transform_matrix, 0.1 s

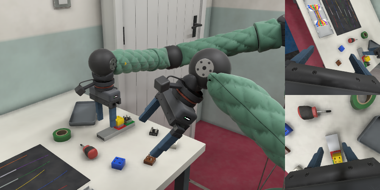R 915 -72 66, 0 0 -100, 56 -83 0, 58. L 830 212 175, 58 -17 -80, 1 -98 21, 110. Camera 963 735 516, -20 -89 -41, -98 22 0
right matrix: 0.827 0.562 0.002 0.915 0.562 -0.827 0.003 -0.072 0.003 -0.002 -1.000 0.066; gripper: 0.058
left matrix: 0.813 0.007 0.582 0.830 0.128 -0.978 -0.167 0.212 0.568 0.211 -0.796 0.175; gripper: 0.110

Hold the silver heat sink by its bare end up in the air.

right matrix: 0.827 0.563 0.001 0.914 0.563 -0.827 0.004 -0.072 0.003 -0.003 -1.000 0.062
left matrix: 0.813 0.007 0.582 0.830 0.128 -0.977 -0.168 0.212 0.568 0.211 -0.795 0.175
